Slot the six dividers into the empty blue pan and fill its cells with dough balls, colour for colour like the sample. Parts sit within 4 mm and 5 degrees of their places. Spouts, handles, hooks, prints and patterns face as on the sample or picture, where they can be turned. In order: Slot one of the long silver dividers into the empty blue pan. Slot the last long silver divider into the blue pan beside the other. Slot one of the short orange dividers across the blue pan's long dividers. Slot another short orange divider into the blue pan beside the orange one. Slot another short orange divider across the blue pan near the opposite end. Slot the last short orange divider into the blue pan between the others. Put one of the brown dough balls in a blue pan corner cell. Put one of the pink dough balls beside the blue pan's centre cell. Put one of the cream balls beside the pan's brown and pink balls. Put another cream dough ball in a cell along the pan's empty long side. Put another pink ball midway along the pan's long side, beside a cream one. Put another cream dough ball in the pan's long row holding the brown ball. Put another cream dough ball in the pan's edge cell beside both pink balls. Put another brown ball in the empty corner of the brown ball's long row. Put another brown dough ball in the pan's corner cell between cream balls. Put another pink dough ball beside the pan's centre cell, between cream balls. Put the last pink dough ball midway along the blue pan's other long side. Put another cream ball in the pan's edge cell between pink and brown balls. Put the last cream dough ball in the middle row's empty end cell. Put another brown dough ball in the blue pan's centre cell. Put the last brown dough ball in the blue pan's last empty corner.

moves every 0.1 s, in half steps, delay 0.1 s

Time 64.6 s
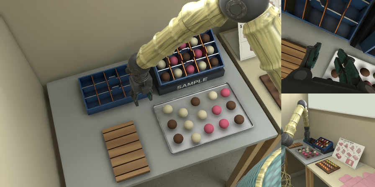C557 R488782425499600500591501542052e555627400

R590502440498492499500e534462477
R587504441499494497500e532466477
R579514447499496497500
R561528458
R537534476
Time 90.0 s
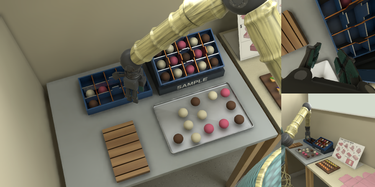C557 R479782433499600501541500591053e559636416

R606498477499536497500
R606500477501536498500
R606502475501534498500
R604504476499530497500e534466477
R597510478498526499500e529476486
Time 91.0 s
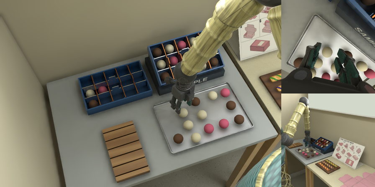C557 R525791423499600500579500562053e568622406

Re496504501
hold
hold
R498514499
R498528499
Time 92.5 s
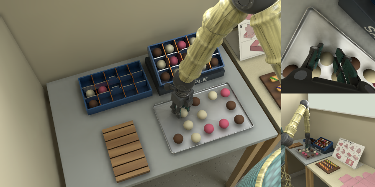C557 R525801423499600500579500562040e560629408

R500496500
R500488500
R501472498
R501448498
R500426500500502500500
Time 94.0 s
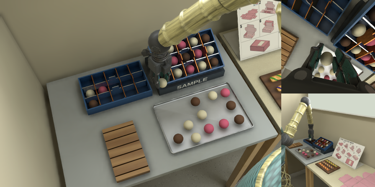C557 R498768445500600499582501558038e572624412

R415502570502502501500
R415500572502504501500
R415500570
R415502570501502503500
R418502569501502503500
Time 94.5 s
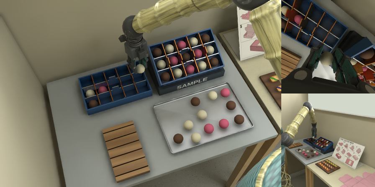C557 R475768465500600500583500556038e559640420

R423508564
R438528552502502501500e457570524
R455552538e463570524
R474572521
R489580507
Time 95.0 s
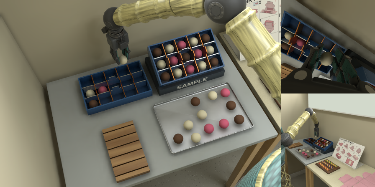C557 R459774479500600499584500554038e548656426

R497562501
R501538498
R501516498
hold
hold
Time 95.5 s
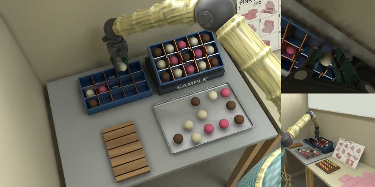C557 R457788480500600500584500555038e544665428

hold
hold
R501510498
R499522497501500503500
R498526499
R500520500
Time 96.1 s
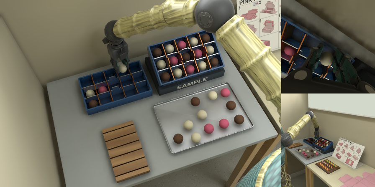C557 R457791480499600501584501555038e544666428

R501512498
R499506497500500500528
hold
hold
hold
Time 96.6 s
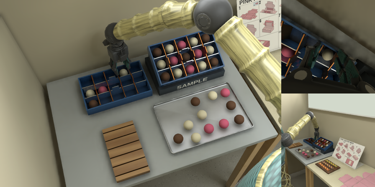C557 R457794480499600501584501555066e543668428

R502496501
R500484500
R500472500
R501452498500502500500
R501434498500506500500
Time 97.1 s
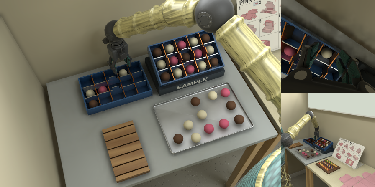C557 R457789480499600501584501554066e544666428

R503412499500514500500
R508400496500518500486e523444480
R524402491498520499500e536436480
R548418488498522499500e545430478
R573448481500522500500e553426477
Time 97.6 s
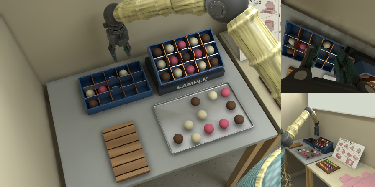C557 R463763478498600501592501539052e553647421

R594474475500524500500
R603490473498526499500
R607498473499526497500
R608502471499526497500
R606500470498528499500
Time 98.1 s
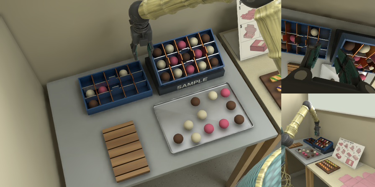C557 R491760471498600501599501516052e568628414

R607500473498528499500e556452476
R607500473499528497500e554456475
R605500472499528497500
R606500470500528500500
R608500471500528500500
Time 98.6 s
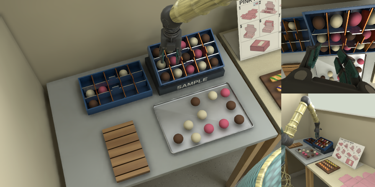C557 R520760463498600501599502488052e584616406

R607498473499526497500
R605500474499526497500
R605500472499526497500
R606500470499524497500e550474474
R608500471498524499500e553474477
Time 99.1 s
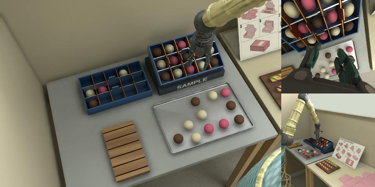C557 R550760455498600501593502464052e598607397

R605502474500522500500e548478475
R603508473501520498500e543482478
R589528476499516497500
R571552480499512497500
R545582491
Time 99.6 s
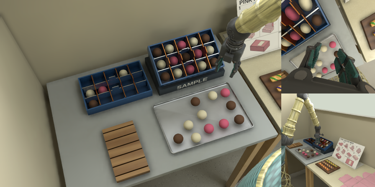C557 R576766448498600500586502448052e608604396

R522598496501502498500
R509600499
R502586501
R500558500
R499534497
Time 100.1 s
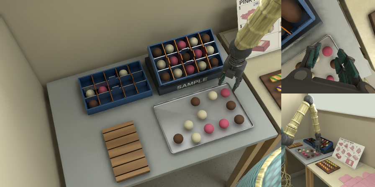C557 R579790448499600500585501447052e597618416

R499514497
R499504497
hold
hold
R502512501
R502526501
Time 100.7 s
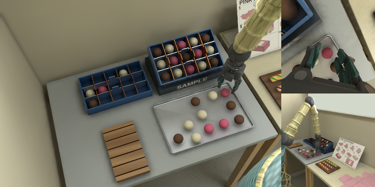C557 R579792447499600501585501447052e596619417

R501534503
R502534501
R501524498
R501512498
hold
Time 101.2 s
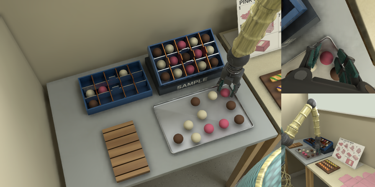C557 R579801448499600501585501447052e593626424

hold
R500500500500500500486
hold
hold
R499498497
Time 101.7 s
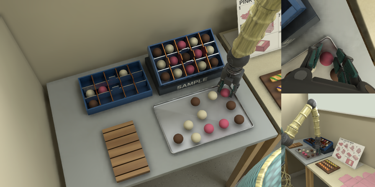C557 R579801448499600501585501447040e593626424

R499496497
R500486500
R500472500
R501448498
R499424497500498500500
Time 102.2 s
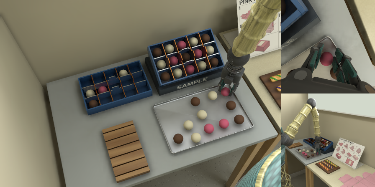C557 R579796448499600500585501447038e595621419

R496404499500496500500e551438426
R494396500500494500500
R482396503500494500500
R464402508500494500500
R437426514499494497500
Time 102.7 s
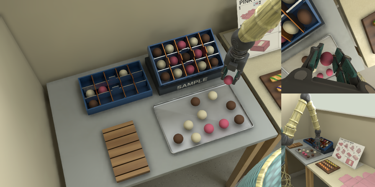C557 R578772448498600501587502451038e606607401

R413454517498492499500
R399480523500492500500e458510506
R394496523500494500500
R393500521500494500500
R388500522499492502500
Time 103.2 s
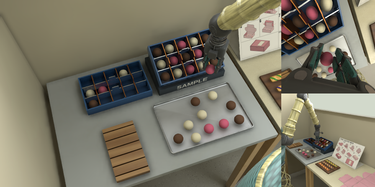C557 R552761454500600500590501457038e594607396

R388500522499492502500
R392502523501492503500
R392502523501492503500
R392500523500492500500e445534521
R390500522500492500500
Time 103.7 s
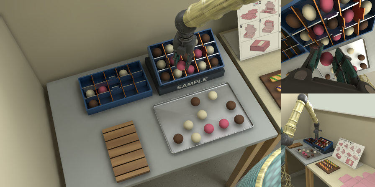C557 R524761459499600500593501463038e579614399

R392500523501492503500
R392500523501492503500
R392500523501492503500
R390500522501492503500
R392500523500494500500
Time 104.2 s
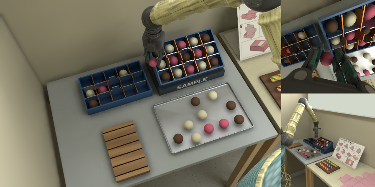C557 R491760466499600500596501471038e559627405

R395500522500494500500
R393502521501494503500e446558519
R392500523501494503500e448562519
R395502522501494503500
R410512520501494503500
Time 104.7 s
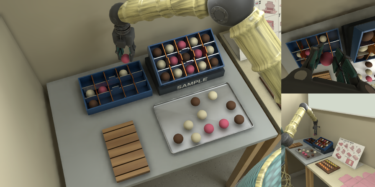C557 R464760472500600500597500476038e546641408

R426528517
R450560512502498501500
R470588507
R486596504
R497588501
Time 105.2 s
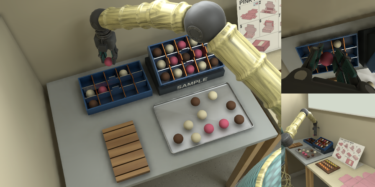C557 R446773475500600500598500480038e533660412

R502562501
R503536499
R503514499
hold
R500498500
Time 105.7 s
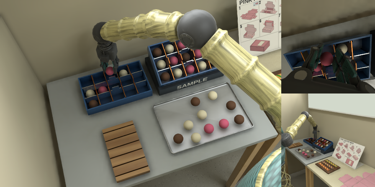C557 R446788476499600501598501479038e530668414

hold
R500502500
R500510500
R500520500498500499500
R500524500
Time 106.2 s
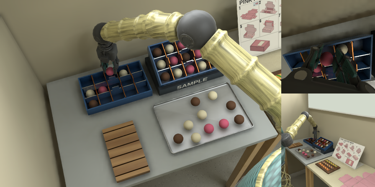C557 R446789476499600501598501479038e529669415

R500522500
R500514500
R500506500500500500528
hold
hold
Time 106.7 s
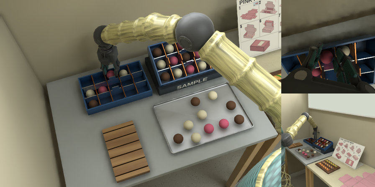C557 R446794476500600500598500479052e529672416

hold
R501496498
R501486498
R501474498
R501454498500498500500
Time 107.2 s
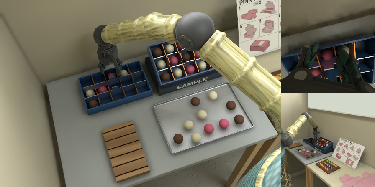C557 R446792476499600500598501479066e529671416

R503440497500498500486
R514434488500496500500e526448491
R533440475500494500500
R557458457500494500500
R575478442500492500500
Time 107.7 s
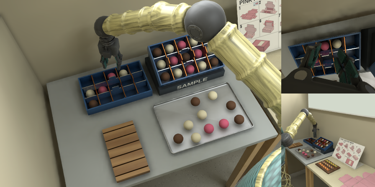C557 R453776470499600500599501484052e537654411

R582490433499490497500
R582496431499490497500
R584500434498490499500
R584500434498490499500e548442481
R584500432501490498500e546446479
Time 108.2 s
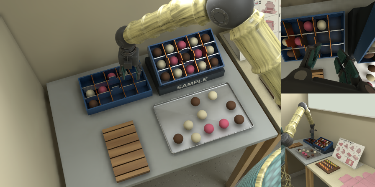C557 R474775454499600500600501492052e547637405

R584500434501490498500e545450476
R584500432498490499500e543452476
R584500432498488499500e541456475
R584500434499490497500e541460475
R584500434499490497500
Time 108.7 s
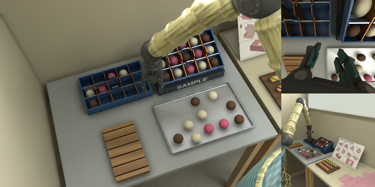C557 R499775433499600501600501503052e562621396

R584500434499490497500
R584500434499490497500
R582502433498492499500
R581506435500492500500
R572522443501494498500
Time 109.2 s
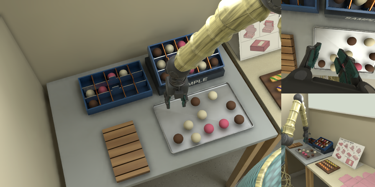C557 R520775416499600500599501511052e571613389

R559540453499496497500
R534558473
R514566490
R503554497
R501534498
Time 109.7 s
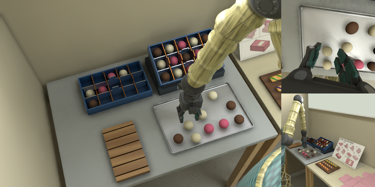C557 R531789408500600500599500514052e565615389

R501514498
R500504500
hold
hold
R500514500
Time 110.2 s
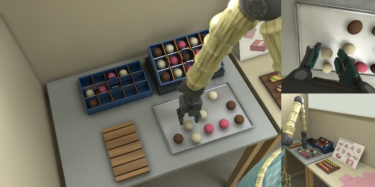C557 R531792408500600500599500514052e561619391

R499530502
R499538502
R499534502
R501524498
R501512498
